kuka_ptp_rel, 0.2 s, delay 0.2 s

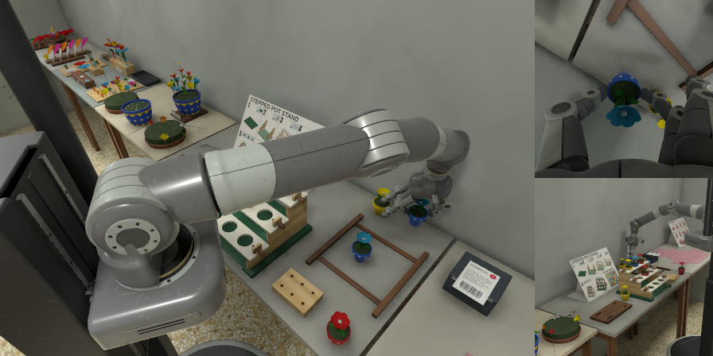R joints 1 83 37 47 -55 62 -144, 790 214 103, 7 14 -99, -90 44 0, 54, tips 0 -40 176, 30 106 171, 0 37 178, -30 106 172. Torso joints 928. Base. Camera 185 -384 856, 15 76 -63, 97 -25 -6

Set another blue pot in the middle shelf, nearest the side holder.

PTP_REL {A1 1.06, A2 -6.38, A3 0.13, A4 11.17, A5 0.30, A6 -4.11, A7 7.33}
GRIP(39.2)
SET_index({index_x 0.0, index_y -1.3, index_z 0.7})
